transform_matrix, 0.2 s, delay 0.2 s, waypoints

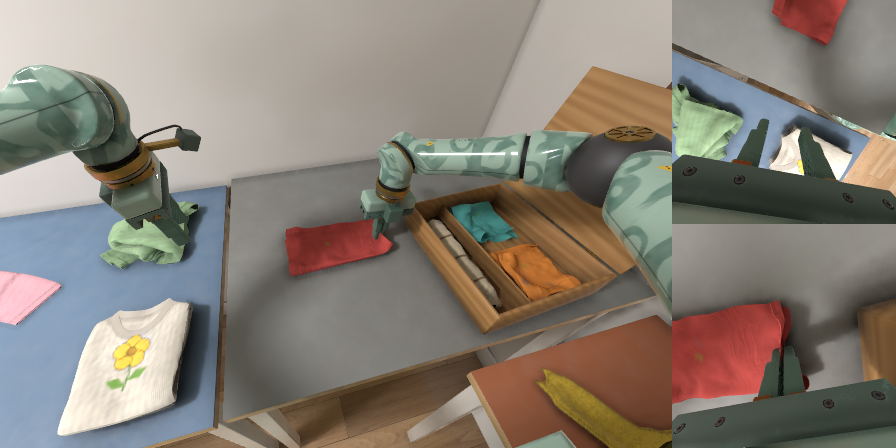R 572 -229 22, 0 10 -99, -1 -99 -10, 3. L 538 158 178, 9 -9 -99, -98 -18 -8, 39. Base. Head -14 46. Camera 174 -20 503, 68 -17 -72, -25 -97 0
right matrix: 1.000 -0.012 -0.004 0.572 -0.012 -0.995 0.101 -0.229 -0.005 -0.101 -0.995 0.022; gripper: 0.003
left matrix: 0.171 -0.981 0.093 0.538 -0.979 -0.180 -0.095 0.158 0.110 -0.075 -0.991 0.178; gripper: 0.039
base: 0.000 0.000 0.000
head: -0.251 0.798

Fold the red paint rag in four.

right matrix: 1.000 -0.011 0.001 0.572 -0.011 -0.998 0.055 -0.221 0.000 -0.055 -0.998 0.044; gripper: 0.000
left matrix: 0.171 -0.981 0.093 0.538 -0.979 -0.180 -0.095 0.158 0.110 -0.075 -0.991 0.177
head: -0.248 0.799
